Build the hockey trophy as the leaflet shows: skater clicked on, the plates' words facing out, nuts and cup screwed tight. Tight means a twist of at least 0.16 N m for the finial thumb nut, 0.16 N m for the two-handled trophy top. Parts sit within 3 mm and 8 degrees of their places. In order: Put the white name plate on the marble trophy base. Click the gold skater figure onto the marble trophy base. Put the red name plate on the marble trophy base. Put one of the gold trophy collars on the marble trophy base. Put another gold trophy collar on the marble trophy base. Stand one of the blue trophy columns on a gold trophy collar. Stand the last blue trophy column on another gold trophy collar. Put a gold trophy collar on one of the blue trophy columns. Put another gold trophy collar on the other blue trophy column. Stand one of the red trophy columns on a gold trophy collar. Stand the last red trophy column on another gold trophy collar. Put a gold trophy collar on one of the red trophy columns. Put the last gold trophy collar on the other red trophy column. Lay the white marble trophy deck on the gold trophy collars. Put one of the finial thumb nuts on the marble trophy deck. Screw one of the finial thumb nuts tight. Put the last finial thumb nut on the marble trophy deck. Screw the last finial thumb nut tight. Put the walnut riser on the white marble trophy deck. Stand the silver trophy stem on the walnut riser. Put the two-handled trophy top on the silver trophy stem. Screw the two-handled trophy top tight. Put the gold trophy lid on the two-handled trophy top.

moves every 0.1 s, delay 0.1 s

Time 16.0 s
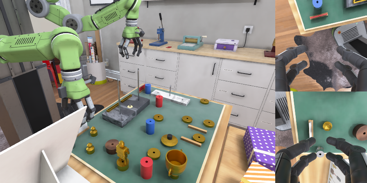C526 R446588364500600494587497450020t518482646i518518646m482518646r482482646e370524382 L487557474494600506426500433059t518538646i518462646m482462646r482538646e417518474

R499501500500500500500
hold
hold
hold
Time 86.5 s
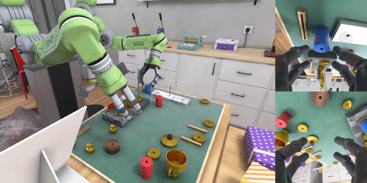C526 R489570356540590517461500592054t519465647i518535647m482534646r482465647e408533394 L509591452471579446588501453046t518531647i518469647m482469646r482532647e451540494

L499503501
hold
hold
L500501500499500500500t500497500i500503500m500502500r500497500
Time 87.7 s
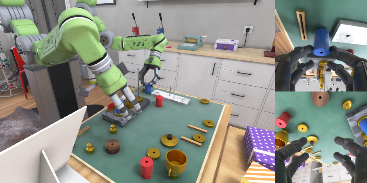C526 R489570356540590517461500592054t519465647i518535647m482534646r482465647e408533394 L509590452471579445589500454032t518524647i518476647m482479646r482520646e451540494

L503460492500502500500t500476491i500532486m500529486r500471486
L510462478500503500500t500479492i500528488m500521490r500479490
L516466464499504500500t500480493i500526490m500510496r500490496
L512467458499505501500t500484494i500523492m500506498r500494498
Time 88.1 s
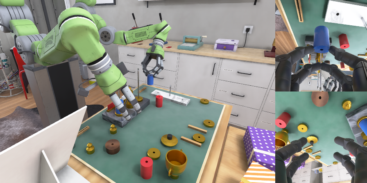C526 R489569356540590517461500592054t519465647i518535647m482534646r482465647e408533394 L513573445470579447587500451026t518522646i518479646m482494640r482505640e455534493

L503466458500505500500t500486495i500520493m500504499r500496499
L489462464500503500500t500488496i500518494m500501500r500499500
L476457472499502500500t500490497i500515495m500499501r500501501
L468456479t500491497i500514496m500498501r500502501
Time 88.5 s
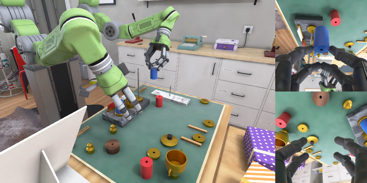C526 R490570356540590517461500592054t519465647i518535647m482534646r482465647e408533394 L513557428467579449584500446027t518522646i518478646m482493642r482506642e463527487

L465457483t500492497i500512496m500497501r500503501
L468463486t500492498i500511497m500497501r500503501
L474471488500501501500t500493498i500510497m500497501r500503501
L483485491i500511497
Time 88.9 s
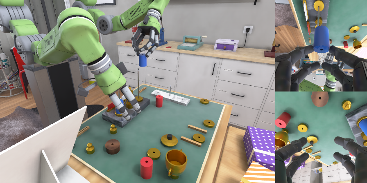C526 R489569356540590517461500592054t519465647i518535647m482534646r482465647e407533394 L499540420467579448584499445028t518523646i518478646m482490643r482509643e457520487

L491498495499501501500t500492498
L496509499
L498514501m500501500r500499500
L498511501
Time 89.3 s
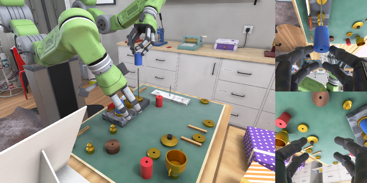C526 R489570356540590517461500592054t519465647i518535647m482534646r482465647e408533394 L496539418466579448583500444028t518523647i518478646m482489643r482510643e456519486

L499504501r500500501
Li500510497m500499500r500501500
Lt500493498m500498501r500502501
L499501501t500494498i500508498m500497501r500503501
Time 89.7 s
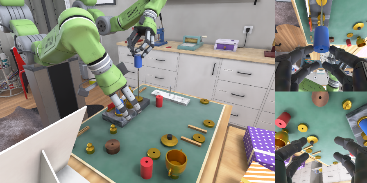C526 R489570356540590517461500592054t519465647i518535647m482534646r482465647e407533394 L496541418466578448583500444028t518522647i518478646m482489644r482511644e455521487

L499501502499500500500
L499502502498500500500
L499506502i500509498
L499511501t500493498i500510497m500501500r500499499
L499513501r500498499
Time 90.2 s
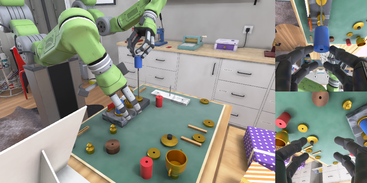C526 R489570356540590517461500592054t519465647i518535647m482534646r482465647e407533394 L496542418466578447583499444028t518522647i518478647m482487644r482513645e455522487

Re501498499 L499512501e501509499
L499508500
hold
hold
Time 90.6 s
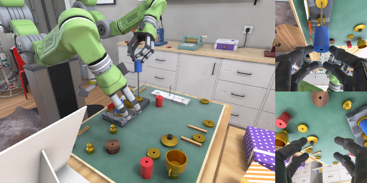C526 R489570356540590517461500592054t519465647i518535647m482534646r482465647e407532394 L496547418466578447583499444028t518522647i518478647m482488644r482511644e454525487

L499500501
Re500494500 L499503501m500499500r500501500
L499517501
L500533501
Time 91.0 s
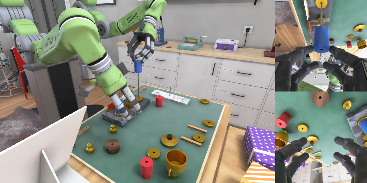C526 R489570356540590517461500592054t519465647i518535647m482534646r482465647e407532394 L496547418466578447583499444028t518522647i518478647m482488644r482511644e454525488

L499546501
L500551501i500511497m500501500r500499500
L499551501500500499500t500492498
L499545501
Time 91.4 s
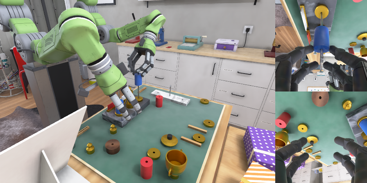C526 R489570356540590517461500592054t519465647i518535647m482534646r482465647e407531395 L496565418465577447583499444028t518522647i518478647m482487644r482512644e452533489

L499533501
L499520501
L499509501t500494498i500509497m500499500r500501500
L499503501i500508498m500498500r500502501
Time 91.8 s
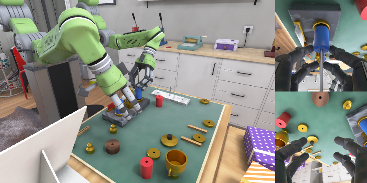C526 R489570356540590517461500592054t519465647i518535647m482534646r482465647e407531395 L496580418465578447583499444028t518522647i518478647m482488644r482511644e451538490

Lt500495498r500503501
hold
Lt500496499i500506498r500501500
Lt500498500i500502500r500499500
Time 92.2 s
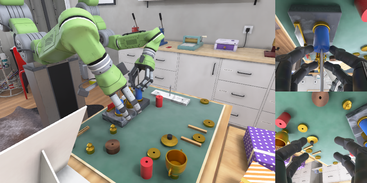C526 R489570356540590517461500592054t519465647i518535647m482534646r482465647e407531395 L496580418466578447583499444029t518523647i518478647m482486644r482514645e450538490

Lt500501500i500499500
Lt500501500m500499500r500501500
Lt500502500i500498500m500498500r500502500
Lt500502500i500497500m500497500r500503500
Lt500505500i500494500m500492501r500508501
Lt500510500i500490500m500484502r500516502
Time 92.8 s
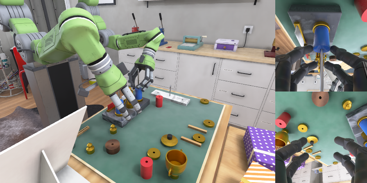C526 R489570356540590517461500592054t519465647i518535647m482534646r482465647e407531395 L496580418466578447583499444033t518525647i518476647m482485644r482515645e450538490

Lt500510500i500490500m500483502r500518502
Lt500506500m500487501r500514501
Lm500493500r500508500
Li500499500
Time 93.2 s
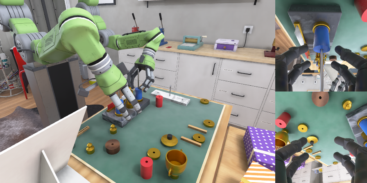C526 R489570356540590517461500592054t519465647i518535647m482534646r482465647e407531395 L496580418466578447583499444054t518535647i518466647m482468646r482532647e450538490

hold
Lm500499500r500501500
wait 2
L500500501
L504495506
L509489512
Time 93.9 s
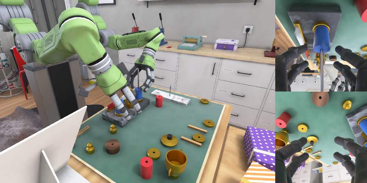C526 R489570356540590517461500592054t519465647i518535647m482534646r482465647e407531395 L496580418466578447583499444055t518536647i518465647m482465646r482535646e450538490

L511486515
L512487515
L516491511500497500500
L522495507500493500500
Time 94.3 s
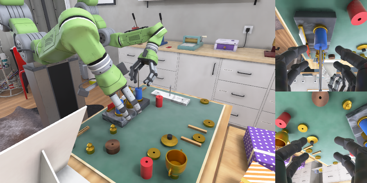C526 R489570356540590517461500592054t519465647i518535647m482534646r482465647e407531395 L500575424466578447583498444055t518536647i518465647m482465646r482535646e452536490

L535500505500487501500
L547504503500481501500
L556507502500477500500
L560509501501474499500
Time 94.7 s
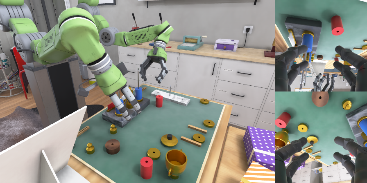C526 R489570356540590517461500592054t519465647i518535647m482534646r482465647e407531395 L516574426475577441592500461055t518536647i518465647m482465646r482535646e459535489

L561511499501473499500
L560512497502474499500
L560514496504475499500
L560517494505475499500
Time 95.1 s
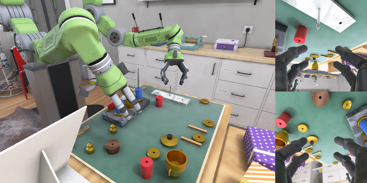C526 R489570356540590517461500592054t519465647i518535647m482534646r482465647e407531395 L543579427497578438600501497055t518536647i518465647m482465646r482535646e470535487

L559519491505475499500
L556519491505476499500
L549518492505479499500
L539517494505482500500
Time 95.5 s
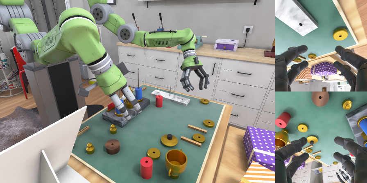C526 R489570356540590517461500592054t519465647i518535647m482534646r482465647e407531395 L570587424517582446595502532055t518536647i518465647m482465646r482535646e485530481

L523515496503486500500
L509513498502489499500
L501508499
hold
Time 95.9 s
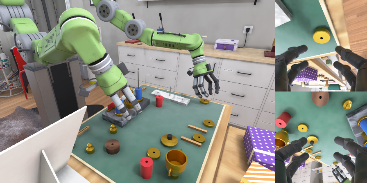C526 R490570356540590517461500592054t519465647i518535647m482534646r482465647e407531395 L582593423526585454586501551055t518536647i518465647m482465646r482535646e494525477

hold
L499501500
L499502500
L499505500500499500500
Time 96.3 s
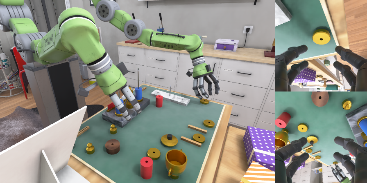C526 R489570356540590517461500592054t519465647i518535647m482534646r482465647e407531395 L582594423528585455585500552055t518536647i518465647m482465646r482535646e493525477

L498509500
L498511501
L499512501
L499512500
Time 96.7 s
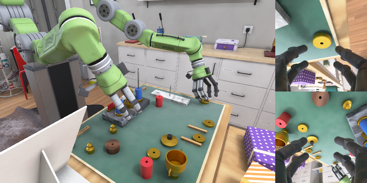C526 R489570356540590517461500592054t519465647i518535647m482534646r482465647e407531395 L582597423528585455585500553055t518536647i518465647m482465646r482535646e494525476

L498511500
L499506500
hold
hold
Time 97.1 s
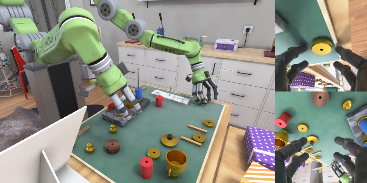C526 R489570356540590517461500592054t519465647i518535647m482534646r482465647e407531395 L582601423528585455585500553055t518536647i518464647m482465646r482535646e495525476

L498503501500500499500t500494500i500506500m500505501r500495500
Lt500488500i500511500m500511501r500489500
Lt500496499i500506499m500505499r500494499
L499504501t500488496i500521495m500517495r500482495
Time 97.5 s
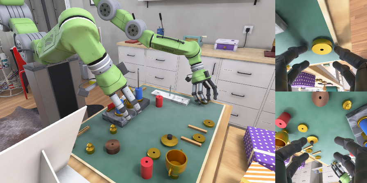C526 R489570356540590517461500592054t519465647i518535647m482534646r482465647e407531395 L581601423528585455585500553049t518530647i518465647m482469647r482531647e494525476

Lt500480492i500535488m500529489r500471489
L500502502t500476491i500539485m500532487r500468487
L499493502t500480493i500531489m500518493r500483493
L499481502t500483495i500525492m500503500r500497500
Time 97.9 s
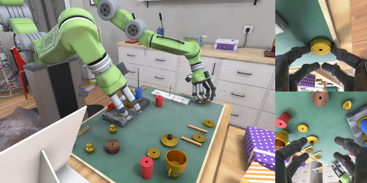C526 R489570356540590517461500592054t519465647i518535647m482534646r482465647e407531395 L581601423528585455585500553035t518525645i518473645m482494639r482506639e495525476

L499466501499503499500t500489498i500516497m500494504r500506504
L497456500500505500500t500494499i500508499m500488505r500512505
L493449499500508500500t500494499i500509499
L485447498500512500500t500494499r500508503
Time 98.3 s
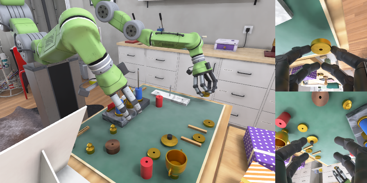C526 R489570356540590517461500592054t519465647i518535647m482534646r482465647e407531395 L581588423527585454586500550037t518525646i518473646m482489642r482510642e492525478

L469455498500517500500i500509498
L453467497500521501500t500493498i500511498m500500501r500500501
L443478496500523501500i500510498m500501500r500499500
L439485495500524501500
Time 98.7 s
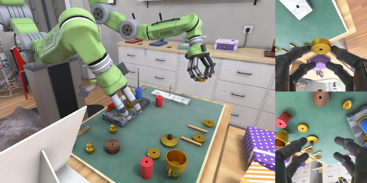C526 R489570356540590517461500592054t519465647i518535647m482534646r482465647e407531395 L569569422517585449596499529037t518526647i518472647m482482645r482518645e485525479

L437490495500524501500t500494499m500499500
L437491495500524501500i500509498r500501500
L438490496500523502500
L439488497500523502500t500495498i500508498m500499500r500502500
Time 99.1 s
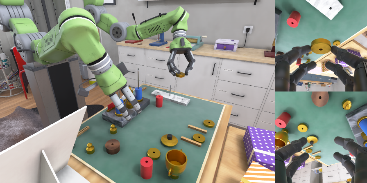C526 R489570356540590517461500592054t519465647i518535647m482534646r482465647e407531395 L542563419500585447600498496037t518526647i518472647m482482645r482517645e473528482

L440485498500522502500m500498500
L440481500500521502500i500507498r500502500
L443477501500520501500t500493498i500509498m500501500r500499500
L448475502500518501500t500490497i500514496m500506498r500494498
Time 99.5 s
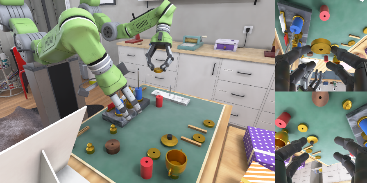C526 R489570356540590517461500592054t519465647i518535647m482534646r482465647e407531395 L515556417483585450594499465037t518526646i518472647m482481645r482519645e462527484

L458480503500515502500t500488497i500517496m500509498r500492498
L470489502500511502500m500507498
L483501501t500490497i500515496m500502499r500498499
L494510500500503501500t500492498i500513497m500498501r500502501
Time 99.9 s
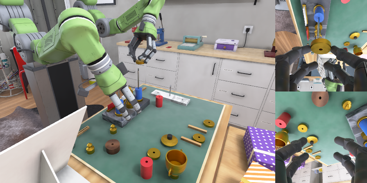C526 R489570356540590517461500592054t519465647i518535647m482534646r482465647e407531394 L497547418473585455584499447036t518525646i518473647m482488643r482513643e454523486

L499509500t500495499i500509498m500493502r500507502
L499504501t500497500i500506499m500491503r500509503
hold
Lt500496499
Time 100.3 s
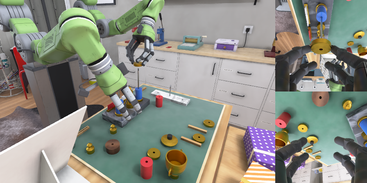C526 R489570356540590517461500592054t519465647i518535647m482534646r482465647e407531394 L496550417471585455583500444037t518526647i518473647m482483645r482517645e454524486

Lt500495498r500501500
hold
L500502500
L500504500499500500500
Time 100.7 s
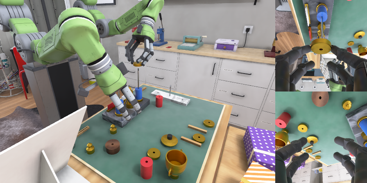C526 R489570356540590517461500592054t519465647i518535647m482534646r482465647e407531395 L495550418471585455583500444038t518526646i518472647m482479646r482521646e454524486

L499507500t500495499m500501500r500499500
L499511500t500494499i500507498
L499513500m500501499
L499513501
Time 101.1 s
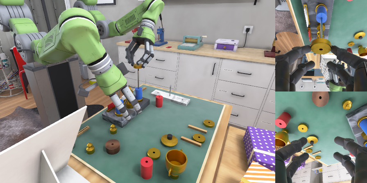C526 R489570356540590517461500592054t519465647i518535647m482534646r482465647e407531395 L495553417470584455583499444037t518526646i518472647m482480646r482520645e453526487

L499510501t500495499
Lr500501500
L499503501
Li500509498m500501500r500499499
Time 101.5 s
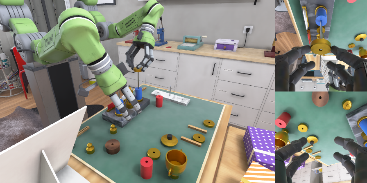C526 R489570356540590517461500592054t519465647i518535647m482534646r482465647e407531395 L495556417471584455583499444037t518526647i518472646m482480645r482520645e453528487

Lt500493498i500510498m500502500r500497499
Lt500492497i500512497m500504499r500495498
L500503500t500491498i500513497m500505499r500495499
Lt500491498i500514497r500496499
